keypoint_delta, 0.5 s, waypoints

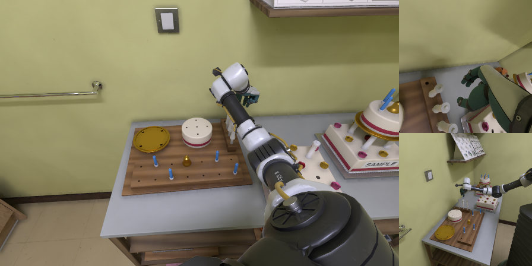R 189 514 692, 3 100 2, 70 -3 72, 34, tips 15 22 124, 24 71 126, 7 71 125, -10 40 66, -22 39 60. Base. Head -41 44. Camera 717, 0 70 71, 100 0 0

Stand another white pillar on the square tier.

R500494491504500506498500500t500500500i500500500m500500500r500500499l500500500 B523488535 E500500
